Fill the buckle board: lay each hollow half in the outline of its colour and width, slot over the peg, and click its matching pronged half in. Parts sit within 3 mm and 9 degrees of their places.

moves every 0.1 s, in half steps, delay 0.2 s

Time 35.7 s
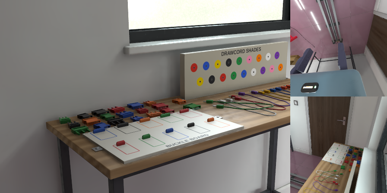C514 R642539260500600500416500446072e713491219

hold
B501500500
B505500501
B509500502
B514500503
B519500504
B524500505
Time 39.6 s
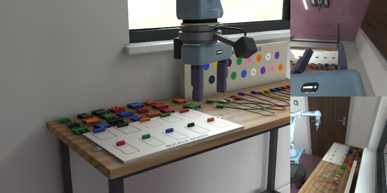C514 R517539397500600500435500424072e596491381

B541487509
B537488508
B533489507
B529490507
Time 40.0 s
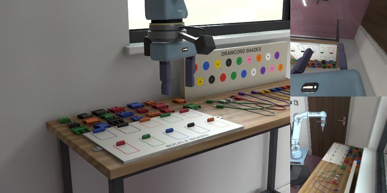C514 R506539411500600500438500422072e585491396

B525492506
B521493505
B517494504
B513495503
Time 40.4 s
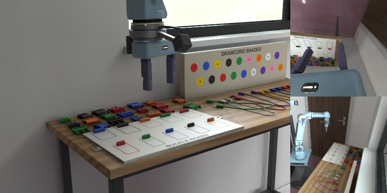C514 R498539419500600500439500421072e578491405

B508497502
B504499501
hold
hold
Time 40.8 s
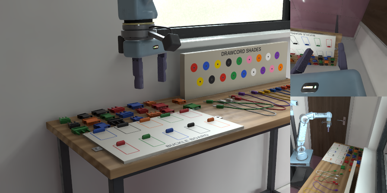C514 R495539423500600500440500420072e575491408

hold
hold
hold
R500492500e500492500
R500480500e500480500
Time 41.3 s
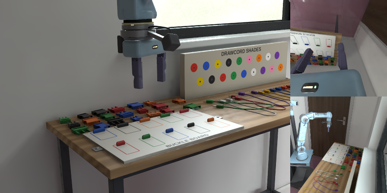C514 R495539422500600500440500420072e575491408

R500468500e500468500
R500458500e500460500
R500448500e500458500
R500448500e500458500
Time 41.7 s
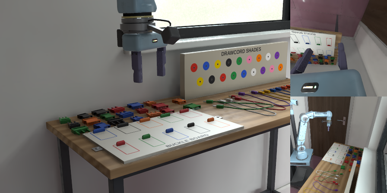C514 R495534423500600500440500420072e575485408

R500456500e500458500
R500460500e500458500
R500462500e500460500
R500460500e500460500
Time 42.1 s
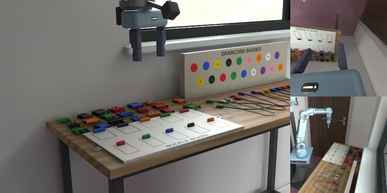C514 R495523423500600500440500420072e575476408

R500462500e500460500
R500460500e500460500
R500460500e500460500
R500462500e500460500
